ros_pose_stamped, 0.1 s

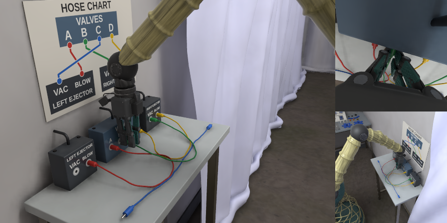R 762 -138 958, -3 1 -100, -5 -100 -1, 12. Camera 305 540 1384, 40 -83 -38, -91 -42 -2
pose: {position: {x: 0.7625, y: -0.1383, z: 0.9584}, orientation: {x: -1.000, y: 0.026, z: 0.014, w: 0.006}}
gripper: {position: 0.0118}

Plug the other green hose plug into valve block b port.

pose: {position: {x: 0.7712, y: -0.1378, z: 0.9601}, orientation: {x: -1.000, y: 0.026, z: 0.008, w: 0.007}}
gripper: {position: 0.0000}
